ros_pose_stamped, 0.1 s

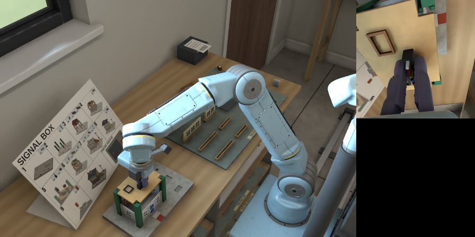R 417 357 158, 0 0 -100, -100 0 0, 11. Base. Camera -74 863 1062, 43 -60 -68, -82 -58 0
pose: {position: {x: 0.4171, y: 0.3571, z: 0.1580}, orientation: {x: 0.706, y: -0.708, z: 0.002, w: 0.000}}
gripper: {position: 0.0109}
base: {forward: 0.0000, left: 0.0000, turn_left: 0.000}

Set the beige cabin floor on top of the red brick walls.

pose: {position: {x: 0.4171, y: 0.3571, z: 0.1540}, orientation: {x: 0.706, y: -0.708, z: 0.002, w: 0.000}}
gripper: {position: 0.0070}
